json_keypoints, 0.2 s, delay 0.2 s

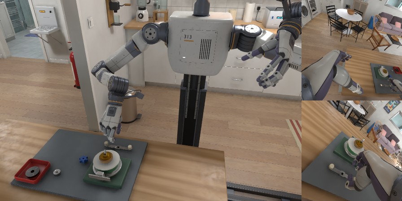R 498 -290 76, 4 0 -100, 100 -2 4, 17, tips 17 24 106, 17 70 108, 6 43 74, -10 41 66, -21 39 60. L 477 176 425, 10 -73 -67, -94 -30 18, 96, tips 15 12 123, 21 -106 124, 4 -106 125, -13 -107 122, -28 -104 102. Base. Camera 1140 15 702, -82 -19 -54, -22 97 -1
{"right": {"points": [494.0, -290.0, 195.9, 479.9, -290.0, 75.3, 516.9, -290.8, 76.6], "thumb": [16.6, 24.4, 106.3], "index": [16.9, 69.5, 107.8], "middle": [6.3, 43.2, 74.2], "ring": [-9.9, 40.5, 65.5], "little": [-21.5, 39.1, 59.7]}, "left": {"points": [464.9, 263.6, 506.0, 422.9, 158.6, 435.6, 531.7, 192.9, 414.9], "thumb": [15.0, 12.0, 123.1], "index": [21.1, -105.6, 124.2], "middle": [4.0, -106.2, 125.3], "ring": [-12.6, -106.9, 121.5], "little": [-28.1, -104.4, 102.2]}, "base": [0.0, 0.0, 0.000]}

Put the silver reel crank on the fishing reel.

{"right": {"points": [493.9, -289.6, 160.9, 480.0, -289.9, 40.2, 516.8, -290.0, 41.6], "thumb": [16.5, 24.6, 106.2], "index": [16.8, 69.7, 107.9], "middle": [6.4, 43.2, 74.3], "ring": [-9.9, 40.5, 65.3], "little": [-21.1, 39.2, 59.2]}, "left": {"points": [465.3, 263.7, 505.8, 423.3, 158.6, 435.4, 532.2, 193.0, 414.7]}}
